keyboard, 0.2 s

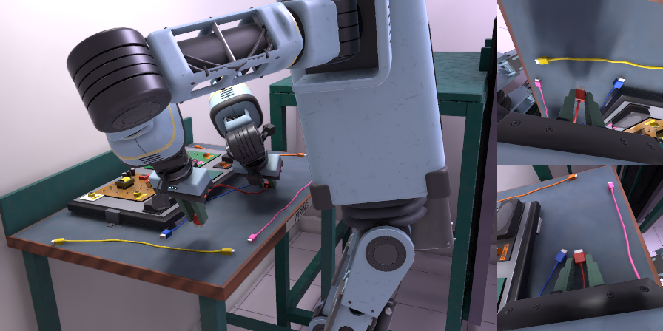R 26 470 1225, 23 72 65, 94 1 -34, 22. L -125 427 945, 20 90 38, -88 0 47, 18. Base. Camera 1307, -1 32 95, 100 4 0

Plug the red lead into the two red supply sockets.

R> x22 L> x18
